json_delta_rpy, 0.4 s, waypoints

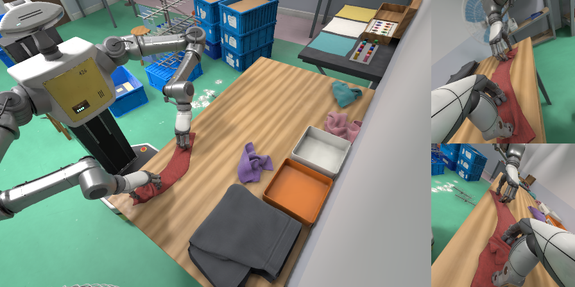R 570 -125 818, 1 2 -100, 25 97 2, 70, tips 12 9 134, 25 95 135, 6 96 135, -12 93 132. L 529 152 820, 1 -2 -100, -54 84 -3, 47, tips 13 -18 134, 25 -81 135, 7 -82 135, -12 -82 131. Base. Camera 1083 -253 1601, -42 47 -78, 80 60 -7

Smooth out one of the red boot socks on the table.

{"right": {"position": {"x": -1.2, "y": -4.2, "z": -0.4}, "rotation": {"roll": 0.4, "pitch": -0.3, "yaw": -0.1}, "grip": 0.79, "thumb": {"thumb_x": -1.3, "thumb_y": -6.7, "thumb_z": 0.0}, "index": {"index_x": 0.0, "index_y": 5.4, "index_z": 0.5}, "middle": {"middle_x": 0.1, "middle_y": 5.8, "middle_z": 0.0}, "ring": {"ring_x": 0.0, "ring_y": 6.7, "ring_z": 0.0}}, "left": {"position": {"x": -1.9, "y": 3.4, "z": -2.2}, "rotation": {"roll": -0.2, "pitch": 0.0, "yaw": 0.0}, "grip": 0.58, "thumb": {"thumb_x": -1.6, "thumb_y": 10.2, "thumb_z": -0.1}, "index": {"index_x": 0.0, "index_y": -3.2, "index_z": 0.0}, "middle": {"middle_x": 0.0, "middle_y": -1.9, "middle_z": 0.0}, "ring": {"ring_x": 0.0, "ring_y": -2.9, "ring_z": 0.0}}, "base": {"forward": 0.2, "left": 0.0, "turn_left": 0.0}}
